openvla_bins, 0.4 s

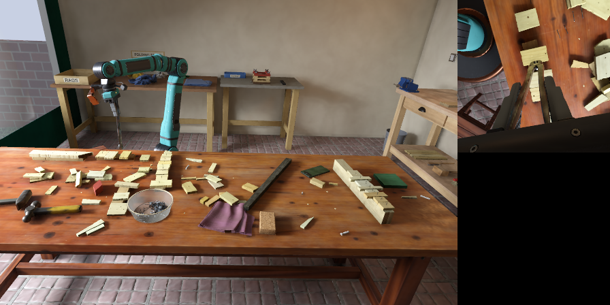R -598 -212 1536, 12 90 42, 3 42 -91, 29. Base. Camera 1543, 4 -90 -44

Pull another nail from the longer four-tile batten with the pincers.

194 129 131 129 130 126 0 128 128 128
